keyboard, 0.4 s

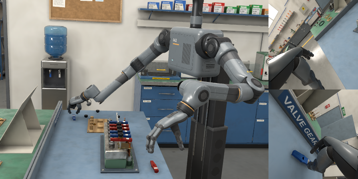R -378 669 2087, -15 90 40, -99 -15 -3, 16, tips 16 24 124, 25 68 125, 6 44 75, -13 40 67. L 134 450 1047, 3 99 -17, 98 1 19, 96, tips 17 13 122, 29 -106 123, 6 -107 125, -18 -107 121. Base. Camera 719, 1 23 97, 100 -5 0

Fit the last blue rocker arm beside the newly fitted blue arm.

R> f7
